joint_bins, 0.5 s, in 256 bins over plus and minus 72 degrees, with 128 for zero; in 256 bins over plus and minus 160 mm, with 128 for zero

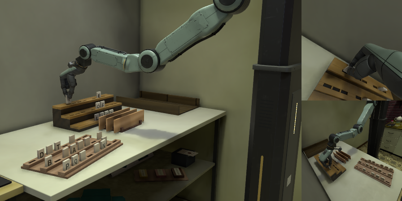R joints -9 47 53 -7 -61 11, 875 121 157, 6 0 -100, 100 -2 6, 0, tips 20 44 148, 22 67 150, 8 53 78, -13 50 69. Torso joints 647. Base. Camera -456 1198 477, 59 -78 -20, -80 -60 1

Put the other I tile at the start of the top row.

128 127 127 128 131 127 0 128 128 128 128 128 128 128 128 128 128 128 128 128 128 128 128
